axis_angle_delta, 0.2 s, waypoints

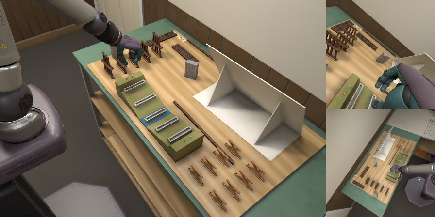R 486 121 218, 0 0 -100, 100 -1 0, 23, tips 15 27 125, 24 65 125, 6 65 125, -10 40 66, -22 39 59. Base. Camera 115 -631 861, 38 55 -74, 82 -58 0

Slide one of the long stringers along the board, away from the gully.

position: 6.1 -10.4 -1.0; rotation: 0.25 -0.28 0.93 0.6; gripper: 2.3; thumb: 0.0 0.0 0.0; index: 0.0 0.0 0.0; middle: 0.0 0.0 0.0; ring: 0.0 0.0 0.0; little: 0.0 0.0 0.1
base: 0.0 0.0 0.0
